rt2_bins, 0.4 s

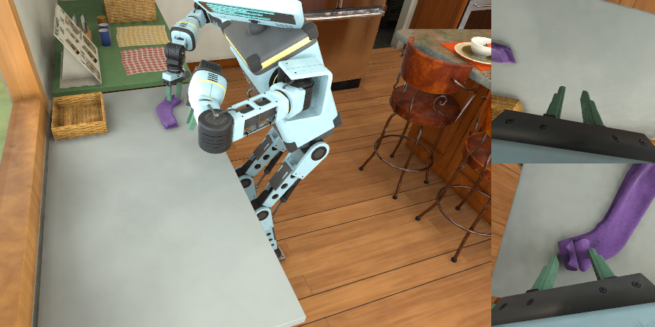R 366 -338 832, 11 10 -99, 76 64 15, 57. L 378 78 959, 34 -1 -94, 2 100 0, 30. Base. Camera 596 1180 1741, -28 -70 -65, -94 33 5

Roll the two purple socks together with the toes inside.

0 128 128 117 128 128 128 123 128 128 128 128 128 128 186 128 128 128
